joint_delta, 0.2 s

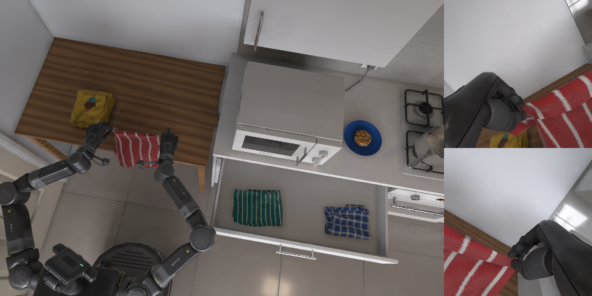R joints 121 45 -101 91 45 -44 71, 715 -203 1067, 58 12 -81, 81 0 58, 0, tips 12 38 124, 24 49 125, 5 55 126, -10 43 56, -22 42 51. L joints 108 28 -82 89 35 -61 72, 703 58 1068, 57 -15 -81, -81 3 -58, 0, tips 15 -39 124, 21 -52 126, 3 -52 126, -13 -47 122, -28 -49 109. Torso joints 181. Base. Camera 202 -462 2441, 34 0 -94, 14 -99 5

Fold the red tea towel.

R488493501463503527483500t508538480i495483491m500481489r500500500l500500500 L491467501439489529487500t506463480i499522489m502511493r500500500l500500500 B500500500
